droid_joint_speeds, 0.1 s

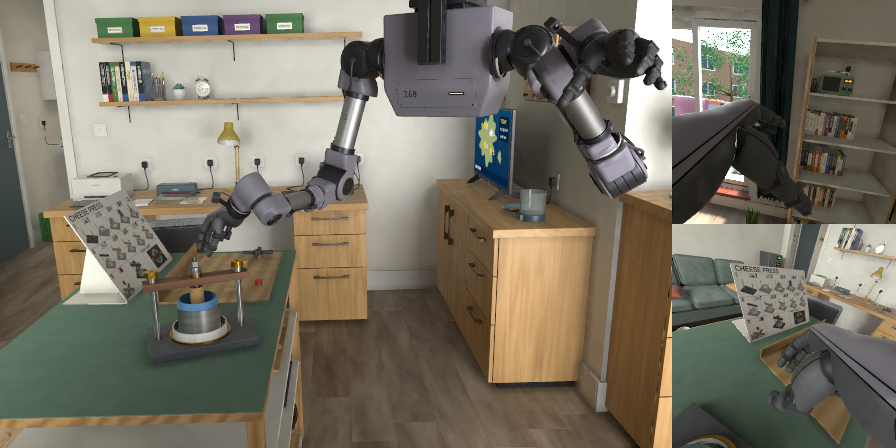R joints 0 14 92 -33 -93 125, 406 -503 193, 33 -26 -91, -48 -87 7, 36, tips 15 21 124, 23 72 126, 5 72 125, -11 40 66, -27 38 59. L joints 19 38 126 2 -74 80, 567 429 599, 79 -15 -59, -46 -78 -42, 96, tips 15 12 123, 26 -105 124, 5 -106 125, -16 -106 122, -40 -102 103. Torso joints 803. Base. Camera 1454 538 607, -83 -51 -24, -52 86 -2

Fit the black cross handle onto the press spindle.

[0.03, 0.02, -0.02, 0.01, 0.00, 0.00, 0.63, 0.000, 0.000, 0.000, 0.000, 0.000, 0.000, 0.000, 0.000, 0.000, 0.000, 0.000, 0.000, 0.000, 0.000, 0.000, 0.04, -0.07, -0.02, -0.02, -0.01, -0.05, 0.00, 0.000, 0.000, 0.000, 0.000, 0.000, 0.000, 0.000, 0.000, 0.000, 0.000, 0.000, 0.000, 0.000, 0.000, 0.000, 0.000, -0.166, 0.112, -0.30]
